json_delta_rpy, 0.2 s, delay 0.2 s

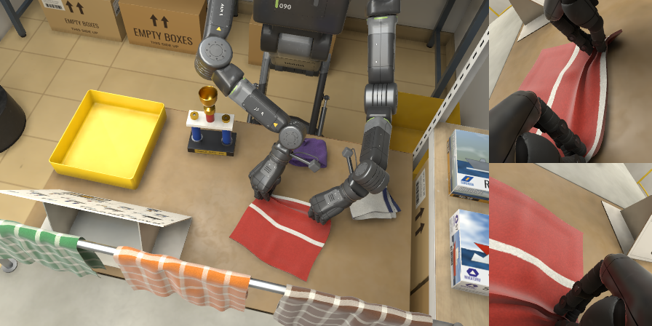R 554 9 18, 2 -1 -100, 84 -55 2, 0, tips 15 32 125, 24 47 125, 7 47 125, -10 41 58, -21 40 53. L 579 173 17, 1 0 -100, -45 89 0, 0, tips 14 -34 125, 23 -46 124, 7 -50 126, -10 -41 58, -21 -40 53. Base. Camera 1177 70 1173, -53 -11 -84, -22 98 1

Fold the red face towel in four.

{"right": {"position": {"x": -5.0, "y": 0.5, "z": 8.3}, "rotation": {"roll": 0.0, "pitch": 0.0, "yaw": 0.6}, "ring": {"ring_x": -0.9, "ring_y": 0.7, "ring_z": -0.5}}, "left": {"position": {"x": -7.9, "y": 0.5, "z": 10.2}, "rotation": {"roll": -0.3, "pitch": -0.3, "yaw": 0.6}, "grip": 0.01}}
